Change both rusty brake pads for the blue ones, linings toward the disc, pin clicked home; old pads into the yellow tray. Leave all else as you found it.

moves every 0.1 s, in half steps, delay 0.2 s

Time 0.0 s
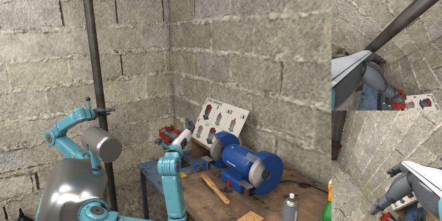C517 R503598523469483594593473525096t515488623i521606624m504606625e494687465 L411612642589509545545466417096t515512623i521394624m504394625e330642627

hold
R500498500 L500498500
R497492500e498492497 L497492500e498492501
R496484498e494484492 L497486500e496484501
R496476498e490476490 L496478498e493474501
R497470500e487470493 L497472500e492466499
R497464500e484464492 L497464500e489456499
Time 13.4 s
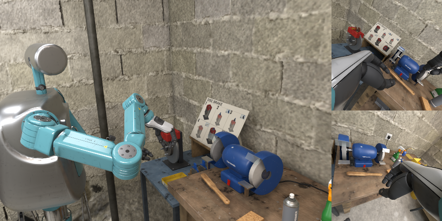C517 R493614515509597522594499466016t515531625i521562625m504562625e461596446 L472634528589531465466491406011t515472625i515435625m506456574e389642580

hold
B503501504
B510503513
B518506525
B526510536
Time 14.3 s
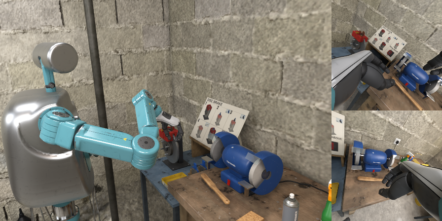C517 R501614536506597523597499476016t515531625i521562625m504562625e477596464 L479634546592531475477491403011t515472625i515435625m506456574e391642589

B553520573
B555522576
B556523578
B555522578
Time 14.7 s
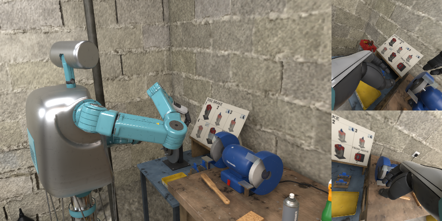C517 R512614578501597523600500497016t515531625i521562625m504562625e503596503 L488634584595531494497491400011t515472625i515435625m506456574e393642608

B554521576
B552521572
B548519567
B543517560
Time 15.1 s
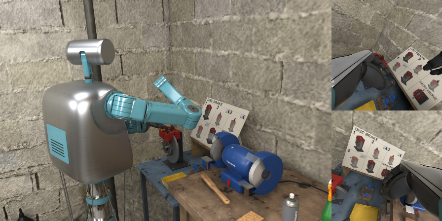C517 R513614629496597523598500520016t515531625i521562625m504562625e522596553 L488634628594531517520491402011t515472625i515435625m506456574e390642629

B538514552
B531511544
B524509534
B516506523
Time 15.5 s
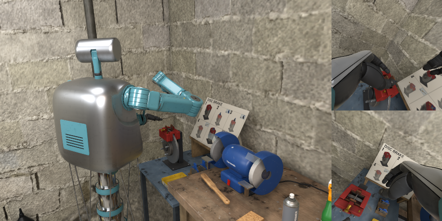C517 R505614668492597521593500538016t515531625i521562625m504562625e528596595 L481634663589531534538491408011t515472625i515435625m506456574e384642646

B508503511
hold
hold
hold
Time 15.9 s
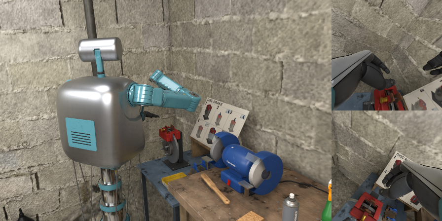C517 R499614683490597521589500545016t515531625i521562625m504562625e528596612 L476634677586531540545491411011t515472625i515435625m506456574e381642652

hold
R500502503 L500502500
R502512499e505498493 L502510496
R500526497e511490488 L504524492
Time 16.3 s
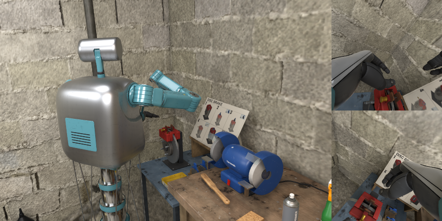C517 R500614683490597521589500545016t515531625i521562625m504562625e528596612 L476634676586531540545491411011t515472625i515435625m506456574e381642651

R502546499e515488483 L506540485
R502562499e512502480 L508554481500502500500
R505578496e505524478 L515568480
R503588495e500538477 L522574485500502500500
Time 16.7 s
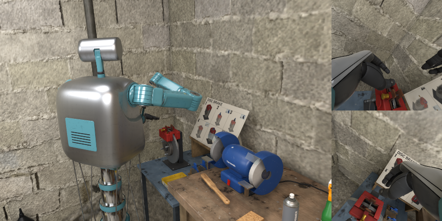C517 R500619683490597521589499545016t515531625i521562625m504562625e530594610 L477639674586531541545491411011t515472625i515435625m506456574e381643650

R505584496500502500500e498536478 L527564496
R503572498e498530484 L529550508e522492503
R502552499 L524534511e524488514
R502534499 L517522509e518490513
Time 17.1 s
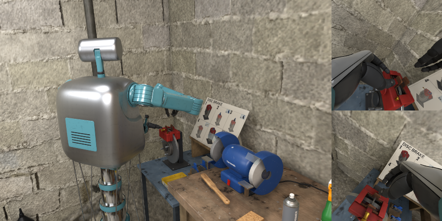C517 R501637682490597521590500544017t515531625i521562625m504562625e530600605 L481653672587530540544491411011t515472625i515435625m506456574e382644646

R502518499 L508512504e509494508
R499506498
hold
hold
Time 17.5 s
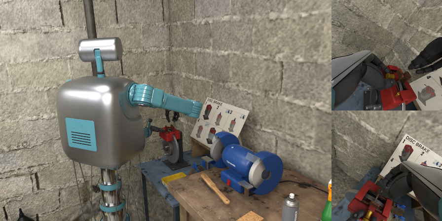C517 R501645681490597521590500544017t515531625i521562625m504562625e530604604 L485658673587530540544491411011t515472625i515435625m506456574e386642649

Lt500496500i500503500
Lt500494500i500505500
Lt500494500
Lt500495500i501505500
Lt500500499i501505500
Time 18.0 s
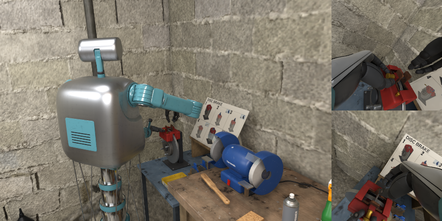C517 R501645681490597521590500544017t515531625i521562625m504562625e529604604 L485658673587531539544491411007t515469625i515437626m506456574e386642649

Lt500501500i501505500
Lt500493498i500505498
Lt501481494i502514494m500500497
Lt503472489i504522489
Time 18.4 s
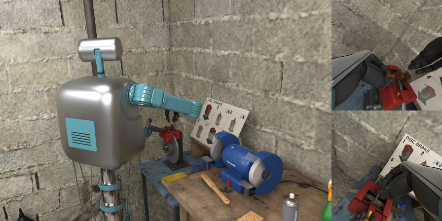C517 R501645681490597521590500544017t515531625i521562625m504562625e530604604 L485658673587531539544491411004t515468624i516442626m506456574e386642649

Lt503472488i505525488m500500497
Lt503472488i505526487m500500497
Lm500500497
Lm500500497
Li505526487m500500497
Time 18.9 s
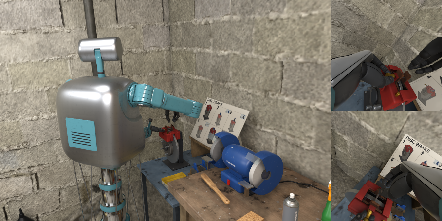C517 R501645681490597521590500544017t515531625i521562625m504562625e530604604 L485658673587531539544491411000t516464624i516443625m506456571e386642649

hold
Lm500500497
L490500497
L482500494
L474502490t503472487m500500497
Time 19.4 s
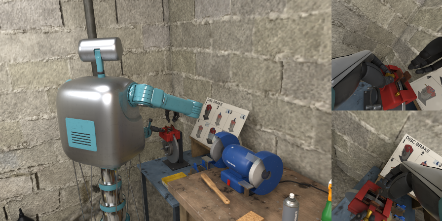C517 R501645681490597521590500544017t515531625i521562625m504562625e530604604 L485658673587531540544491411000t516464624i516443625m506456566e386642649

L466502486
L465500485
L465500485
L465500485
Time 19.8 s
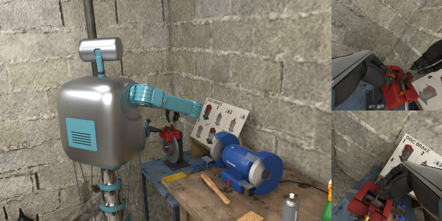C517 R501645681490597521590500544017t515531625i521562625m504562625e530604604 L481658672587531539544491410000t517464624i516443625m507456563e383643649

L468500485
L476500489
hold
hold
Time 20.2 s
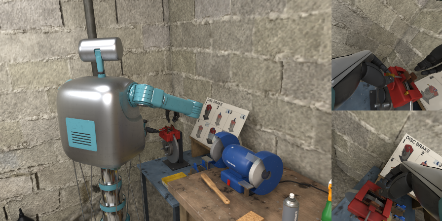C517 R501645682490597521590500544017t515531625i521562625m504562625e530604604 L476658669587531540544491411000t517464624i516443625m507456563e379644648

hold
hold
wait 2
L502500499t501473488m500499500
hold
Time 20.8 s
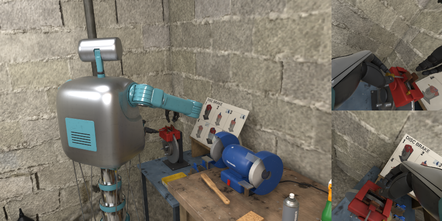C517 R501645681490597521590499544017t515531625i521562625m504562625e529604604 L475658669587531540544491411000t516463624i516443625m507456563e377644648

hold
L491500495t502475489i505525488
L481500489t502478491i504522490
L477500487t502481492i504520491
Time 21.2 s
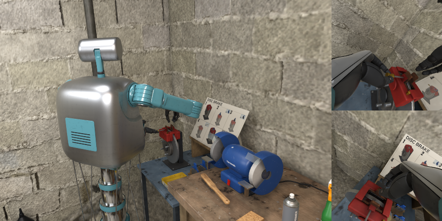C517 R501645681490597521590500544017t515531625i521562625m504562625e530604604 L475658669587531540544491411000t515463624i516443625m507455563e377644648

L478500489t501482493i503519492e484502505
Lt501484494i502518493
L496500498i502517493
Lt501485495i503516494
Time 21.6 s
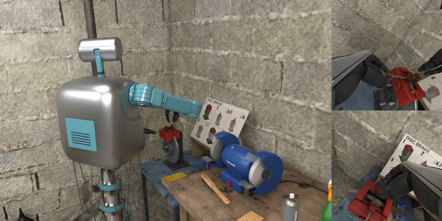C517 R501645681490597521590500544017t515531625i521562625m504562625e530604604 L471658666587531540544491411000t515464624i516442625m507455563e374645648

hold
hold
R500508500 Li503515494
R500516500 Lt501485495
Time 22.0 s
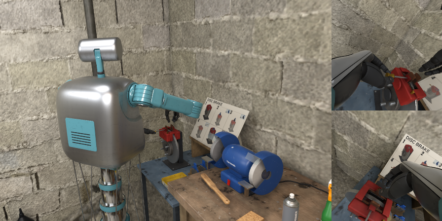C517 R501645681490597521590499544017t515531625i521562625m504562625e530604604 L471658666587531540544491411001t515464624i516442625m507455563e374645648

R502526499 Li502515494
R500530497 Lt502486495
R500528497
R500520500
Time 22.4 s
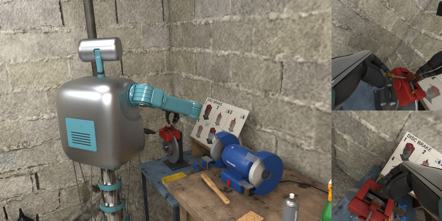C517 R501649681490597521590500544017t515531625i521562625m504562625e529605603 L470658667587531540544491411001t515464624i517443625m507455563e374645648

hold
hold
hold
Rt500506500i500496500m500495500
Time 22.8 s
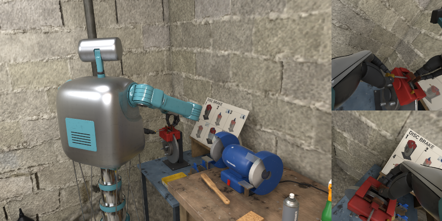C517 R501652681490597521590499544016t515531625i521562625m504562625e529607602 L471658666587531540544491411001t515464624i516443625m507455563e374645648

hold
Rt500506500i500496500m500495500
Rt500506500i500495500m500495500
Rt500505500m500495500
Rt500506500i500495500m500495500
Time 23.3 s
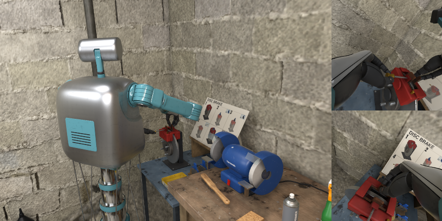C517 R501652681490597521590499544006t515537625i521558625m504557625e529607602 L471658666587531540544491411001t515464624i516443625m507455563e374645648

Rt500501499i500495500m500500499
Rt501508498i500497499m500498499
Rt501514495i499494497m500496498
R500502500t502519494i499492496m500494498
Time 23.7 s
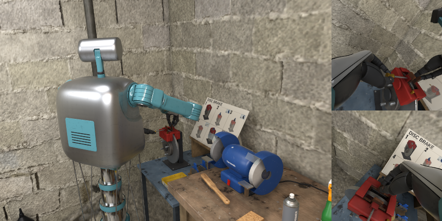C517 R501652681490597521590499544002t515538625i521555626m504555626e529607602 L471658666587531540544491411001t515464624i516443625m507455563e374645648

Rt501517494i499491496
Ri499490496
R500498500m501494497
R500486500
R500468500501500502500
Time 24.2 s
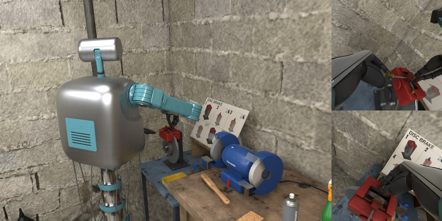C517 R501652681490597521590499544000t515540625i521555625m504555626e529607602 L471658666587531540544491411001t515464624i516443625m507455563e374645648

R500442500
R503426495e512464508
R515430470
R531448442498502501500
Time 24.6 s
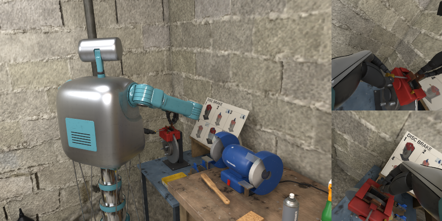C517 R501646681490597521590500544000t515540625i520555625m504555626e529605603 L471658666587531540544491411001t515464624i516443625m507455563e374645648

R547472421498504504500
R561490413498506507500
R568504412497510510500
R569512417497516512500e527468389
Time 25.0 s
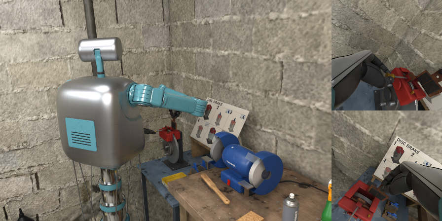C517 R507635671489597521590501543000t515540625i520555625m504555625e536599594 L471658667587531539544491411001t515464624i516443625m507455563e374645648

R553530416497518515500e516470395
R532550415495518517500e506476405
R509568418495518517500
R494576423496518514500
